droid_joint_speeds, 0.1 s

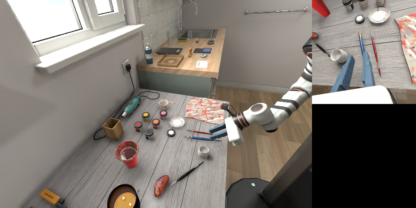R joints -54 13 118 -51 -37 -97, 253 -324 807, 63 -44 -64, -58 -82 0, 29. Torso joints 794. Camera 632 22 1345, -25 -76 -60, -92 38 -9

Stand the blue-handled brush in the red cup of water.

[0.03, -0.05, -0.28, -0.29, 0.18, 0.31, 0.70, 0.000]
